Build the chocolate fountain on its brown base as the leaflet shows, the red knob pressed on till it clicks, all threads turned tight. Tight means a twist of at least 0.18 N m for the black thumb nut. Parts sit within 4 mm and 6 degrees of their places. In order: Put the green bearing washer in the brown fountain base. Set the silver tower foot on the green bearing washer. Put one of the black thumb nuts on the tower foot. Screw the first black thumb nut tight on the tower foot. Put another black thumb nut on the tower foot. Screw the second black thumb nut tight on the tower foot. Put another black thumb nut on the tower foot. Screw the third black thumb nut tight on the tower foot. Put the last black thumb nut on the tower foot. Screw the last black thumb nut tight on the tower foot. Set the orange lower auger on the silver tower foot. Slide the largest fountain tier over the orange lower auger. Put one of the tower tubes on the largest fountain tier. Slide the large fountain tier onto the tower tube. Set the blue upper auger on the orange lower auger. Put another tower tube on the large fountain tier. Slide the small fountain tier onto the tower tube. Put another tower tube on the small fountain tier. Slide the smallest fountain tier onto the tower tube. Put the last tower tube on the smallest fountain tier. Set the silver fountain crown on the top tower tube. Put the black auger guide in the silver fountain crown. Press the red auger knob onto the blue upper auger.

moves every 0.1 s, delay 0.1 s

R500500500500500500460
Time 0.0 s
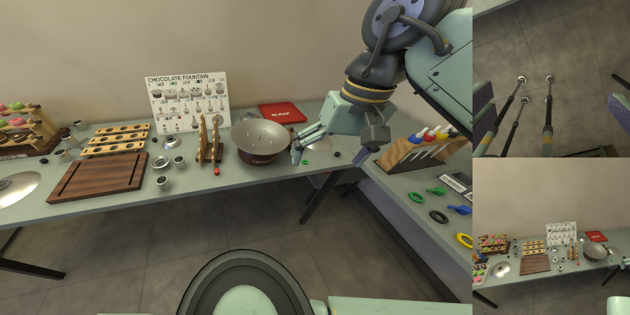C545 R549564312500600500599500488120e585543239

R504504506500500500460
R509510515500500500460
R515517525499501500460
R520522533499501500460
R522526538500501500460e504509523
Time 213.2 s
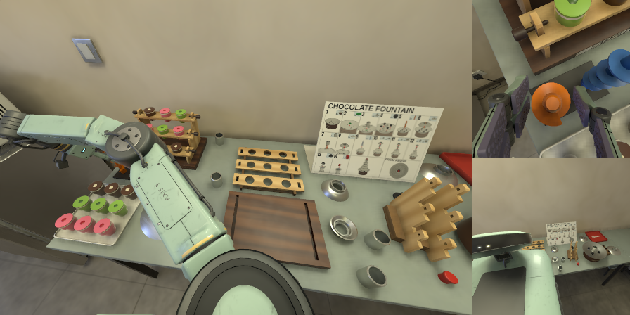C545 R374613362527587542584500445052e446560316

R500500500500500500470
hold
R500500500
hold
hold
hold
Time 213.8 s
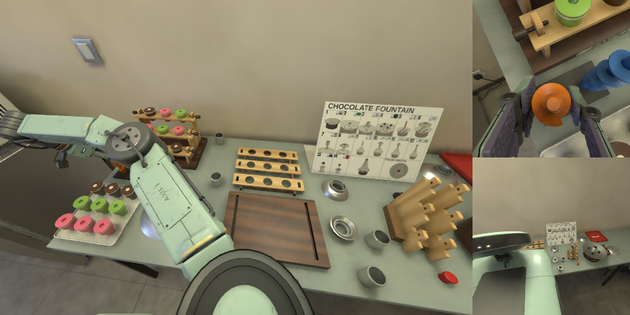C545 R374613362527587542584500445033e446560316

hold
hold
hold
hold
R500489500
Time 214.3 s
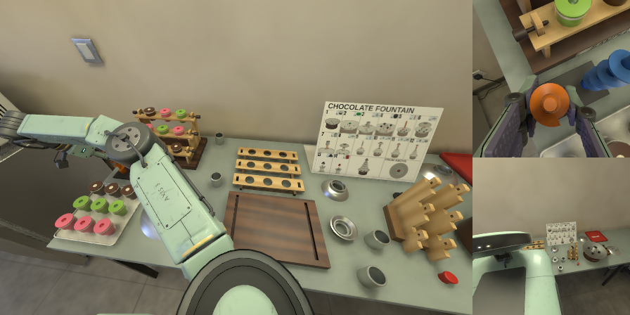C545 R374613362527587542584500445029e446560316

R500477500
R500466500500499500500
R501460501
R504453504500498500500
R508449508500498501500
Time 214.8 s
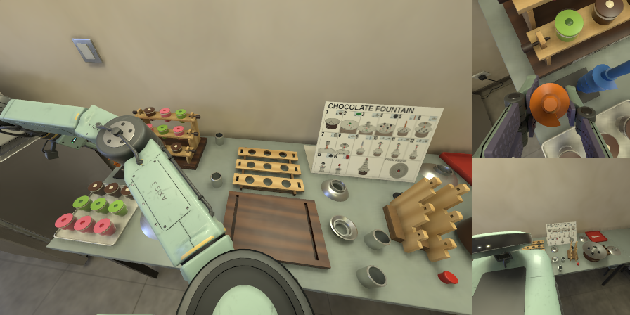C545 R374602363527587542584500446029e445554314

R517453514500498500500
R525461518499497500500
R535474518499497500500
R545484517499498500500
R551493511499500501500
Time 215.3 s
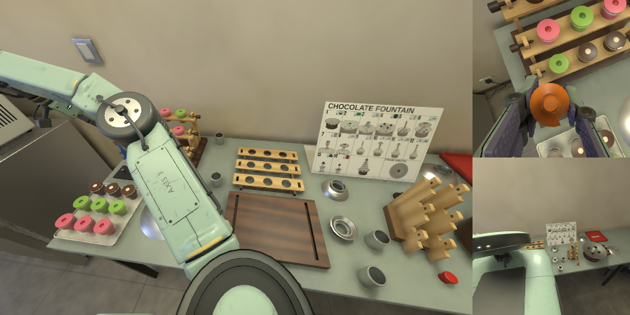C545 R383578369524587543587501450029e455542316

R553498502498502501500
R552501494498503500500
R553501490498504500500
R552502486498505500500e552493506
R552502483499506500500
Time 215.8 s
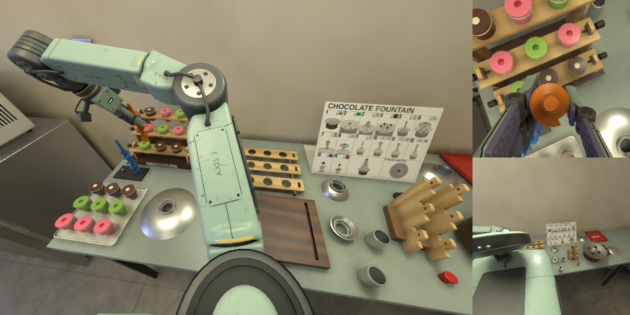C545 R411576371523588541586501449029e487534325

R552503482499506500500
R551503481499506500500
R550505481498506500500e546504497
R549506481499506499500e545513499
R551507482500506499500e546510495
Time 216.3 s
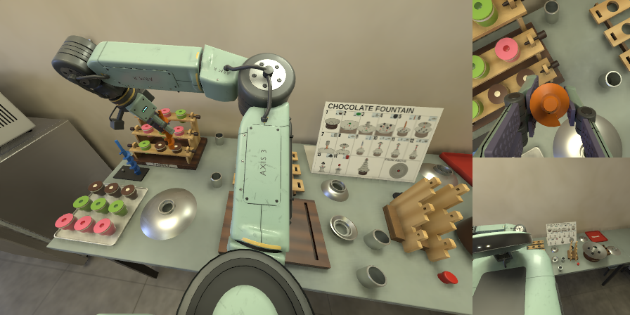C545 R442577361527589538580502440029e514531324

R551507483500506499500
R551509483500505499500
R550511484500505498500
R547512486500504498500
R543511488500503499500
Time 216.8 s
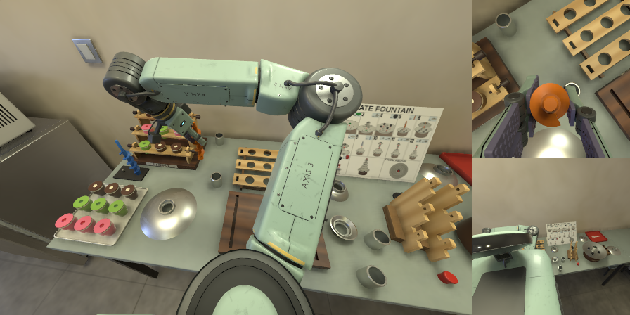C545 R467581353531588537575502434029e540535317

R534509491500503499500e529502480
R523506494e519498484
R511503497
hold
R500500500
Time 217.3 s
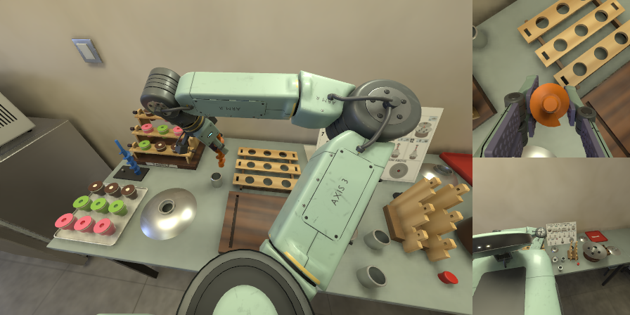C545 R486586348534587536572500431029e554536309

hold
R500500500501500500500
R500500500 B498497500
B494490500
B488483500
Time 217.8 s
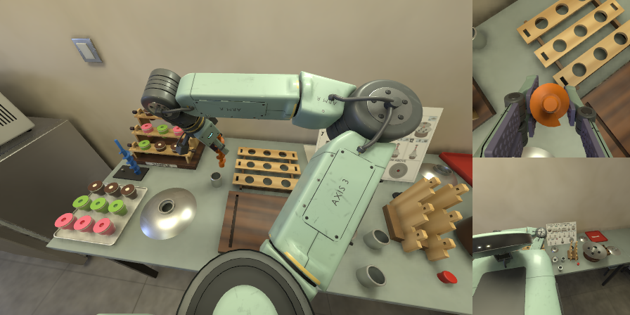C545 R486586348535586536572500431029e554536309

B484476500
B480470500
B477466500
B475463500
B474461500
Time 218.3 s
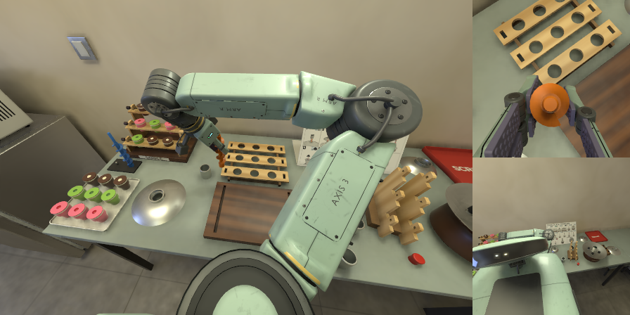C545 R486586348534587536572501431029e552536310

B474461500
B474461500
B475462500
B478466500
B481471500
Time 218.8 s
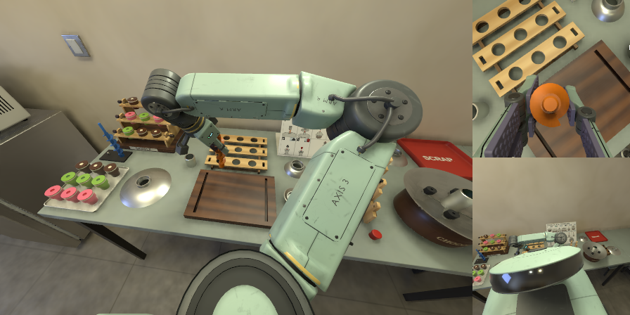C545 R486586348534586537572501431029e552536310

B484476500
B488482500
B492489500
B497495500
hold
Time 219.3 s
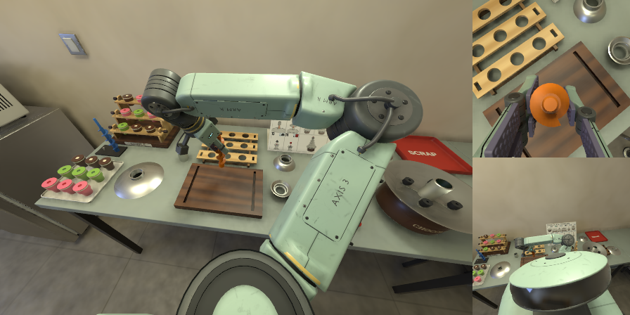C545 R486586348534587537572501431029e554536309

hold
hold
hold
R512496504
R525493508
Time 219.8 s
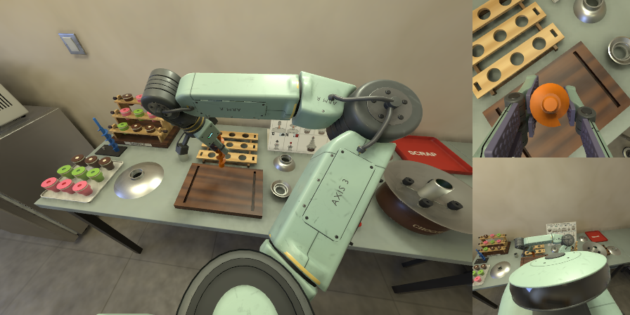C545 R486586348534587537572501431029e554536309

R537490511500499500500
R544489513500499499500
R549488514
R552487513500500499500
R553487510
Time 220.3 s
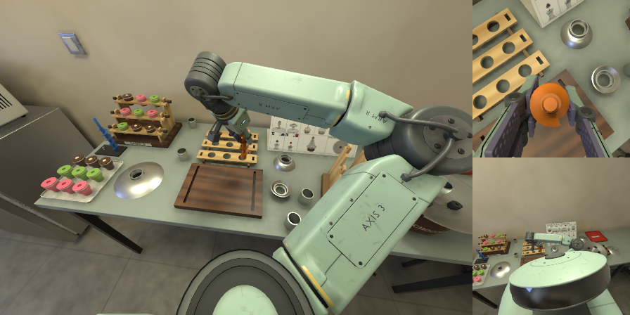C545 R509580355534587537573500431029e568540297

R553488508501499499500
R554488506e522514469
R553488503500501499500e516503466
R554488500e512494460
R552488497e511498463
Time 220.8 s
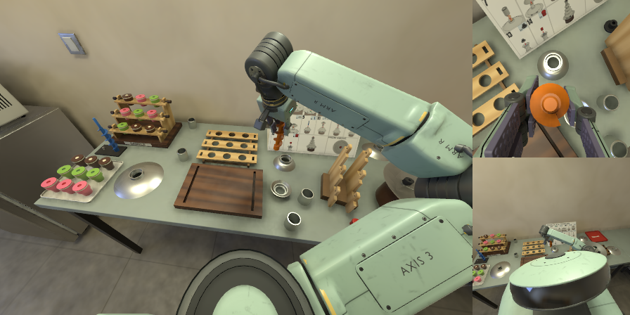C545 R538573358535586537573500432029e580545278

R553488494501502500500
R554489491500503500500
R552490489500503500500
R552491487500503500500
R553492485500504499500
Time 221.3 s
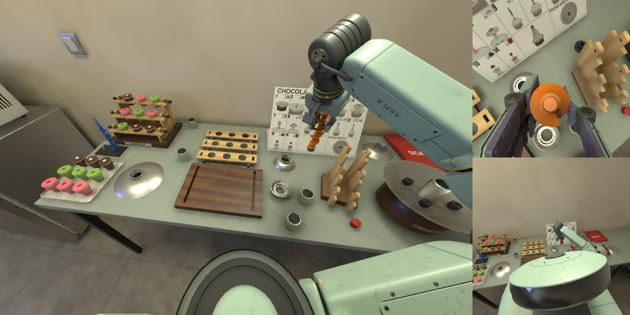C545 R565568355535586536571500429029e586547260

R551492484500504499500
R551493483500504500500
R552495482500505500500e503509481
R553496481500505500500
R551498480499505500500
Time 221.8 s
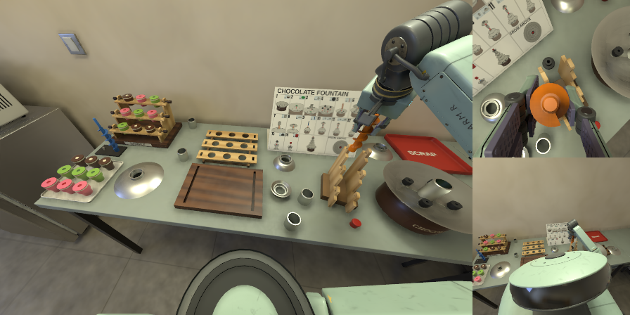C545 R596564345538587533565501424029e588551247

R551500479499506499500
R551502479500506499500
R549504480500506500500
R549507479500506500500
R549510477500507499500
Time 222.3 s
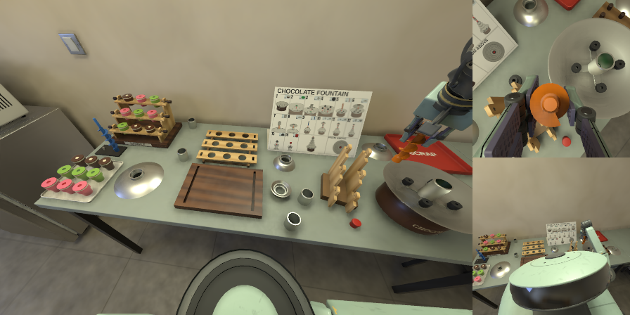C545 R624565334541587528556500417029e589554238

R548512477500507499500e501511491
R546513478500506499500
R541513481500505499500
R531510485
R521507490500502499500
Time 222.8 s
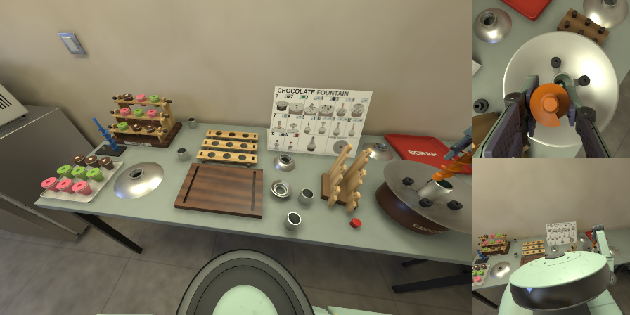C545 R649571322544587523547500412029e589558234

R510503496
R503501499
hold
hold
R507503503501500501500
R513507505
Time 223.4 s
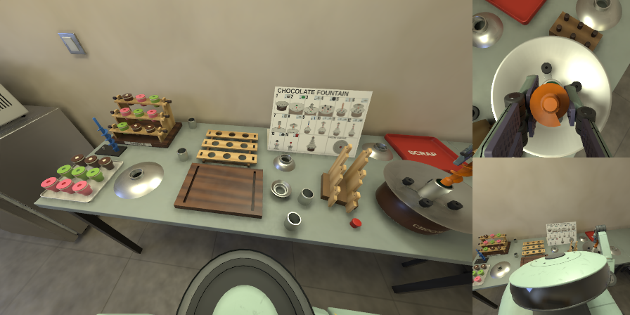C545 R653573320545587522546499411029e589559234

R512513505501500501500
R506516503
R502516501501500500500
R500515500
R500514499
